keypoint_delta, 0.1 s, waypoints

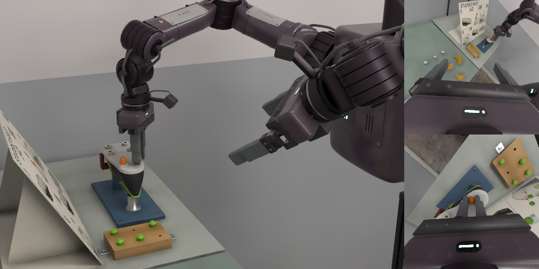R -154 505 1296, 0 100 1, -26 1 -96, 16. L 78 279 815, -60 55 59, 47 -36 81, 110. Base. Camera 656, 0 33 94, 100 1 0

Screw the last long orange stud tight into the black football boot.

R499500501507500476493499521 L500500501499500499499499499 B500500500
